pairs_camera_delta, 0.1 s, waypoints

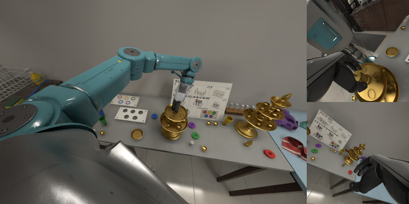R 514 200 200, 0 69 72, 46 -64 62, 30, tips 15 25 124, 24 70 125, 6 70 125. L 129 21 569, 3 64 77, 39 -72 58, 40, tips 15 -19 125, 24 -73 125, 6 -75 125. Base. Head 39 46. Camera 700, 0 -70 -72

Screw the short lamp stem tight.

R: position x=+0 y=+0 z=+1 grip=+1 thumb thumb_x=+0 thumb_y=+1 thumb_z=-1 index index_x=+0 index_y=+0 index_z=+0 middle middle_x=+0 middle_y=+0 middle_z=+0 | L: position x=-1 y=+3 z=+3 rotation rx=-1.1 ry=-3.4 rz=-2.9 grip=-1 thumb thumb_x=+0 thumb_y=-1 thumb_z=+0 index index_x=+0 index_y=+1 index_z=+0 middle middle_x=+0 middle_y=+0 middle_z=+0 | base forward=+0 left=+1 turn_left=+0.0 | head pan=-0.9 tilt=+0.1
